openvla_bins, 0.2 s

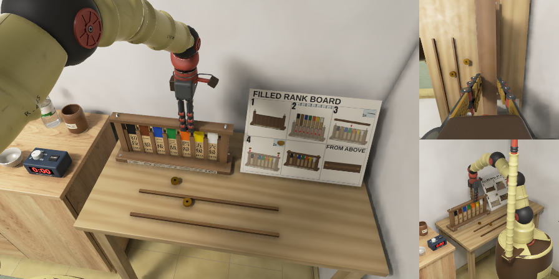R -68 -59 933, -1 70 71, 15 -70 70, 37. Base. Camera 1605, 0 -70 -72

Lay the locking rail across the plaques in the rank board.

128 129 129 127 128 128 97 128 128 128
